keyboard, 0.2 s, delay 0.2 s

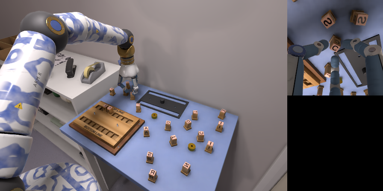R -86 455 663, 1 100 0, 100 -1 2, 32, tips 0 -23 147, 21 12 147, -21 12 147. Base. Camera 510, -3 60 80, 100 6 0

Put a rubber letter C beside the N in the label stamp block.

> f8 x30 thumb 0 2 -1 index -1 -1 -1 middle 2 -1 -1
